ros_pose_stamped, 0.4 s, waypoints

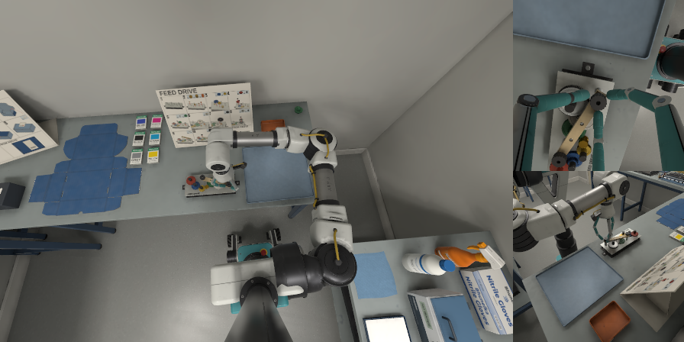R 405 82 881, 0 0 -100, -94 35 0, 29, tips 0 -22 199, 18 10 200, -19 10 199. Base. Camera 107 -11 1790, 36 -4 -93, -12 -99 0
pose: {position: {x: 0.4048, y: 0.0818, z: 0.8809}, orientation: {x: 0.569, y: -0.822, z: -0.002, w: 0.000}}
gripper: {position: 0.0294}
thumb: {thumb_x: 0.0000, thumb_y: -0.0216, thumb_z: 0.1993}
index: {index_x: 0.0175, index_y: 0.0102, index_z: 0.1997}
middle: {middle_x: -0.0187, middle_y: 0.0104, middle_z: 0.1995}
base: {forward: 0.0000, left: 0.0000, turn_left: 0.000}

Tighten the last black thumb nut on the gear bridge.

pose: {position: {x: 0.4048, y: 0.0813, z: 0.8813}, orientation: {x: 0.920, y: -0.391, z: 0.001, w: -0.001}}
gripper: {position: 0.0319}
thumb: {thumb_x: 0.0000, thumb_y: -0.0226, thumb_z: 0.1993}
index: {index_x: 0.0200, index_y: 0.0113, index_z: 0.1997}
middle: {middle_x: -0.0190, middle_y: 0.0105, middle_z: 0.1996}
base: {forward: -0.0001, left: 0.0000, turn_left: 0.000}
